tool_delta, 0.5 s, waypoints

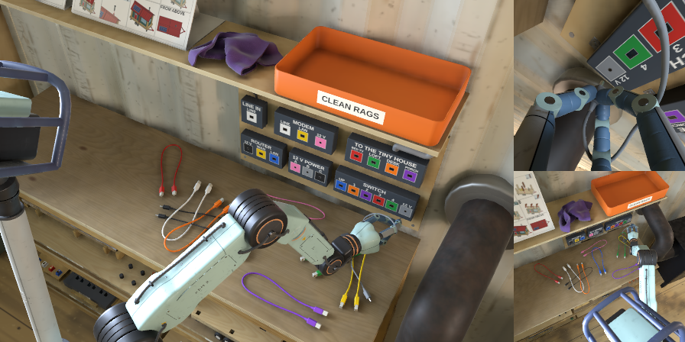R 393 1157 965, 85 8 53, -5 -97 22, 4, tips 0 -12 147, 4 2 143, -8 10 147. Base. Camera 1298, 0 70 72, 100 0 0

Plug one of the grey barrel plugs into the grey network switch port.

R511503519495506502496t500508496i498499500m509491494 B500500500
